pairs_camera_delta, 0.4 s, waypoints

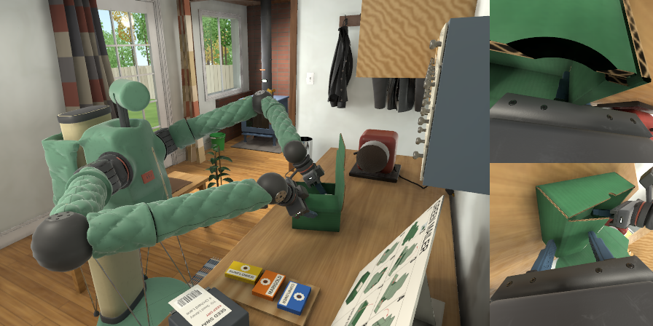R 203 136 1029, 62 32 71, -29 -75 59, 62. L 312 122 1239, 59 79 16, 21 -34 92, 9. Base. Camera 570, -4 -94 -34

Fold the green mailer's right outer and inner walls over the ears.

R: position x=+29 y=+16 z=+12 rotation rx=-19.2 ry=+14.3 rz=+11.3 grip=-21 | L: position x=+1 y=+10 z=+4 rotation rx=-0.4 ry=+1.5 rz=-2.1 grip=-9 | base forward=+0 left=+0 turn_left=+0.0
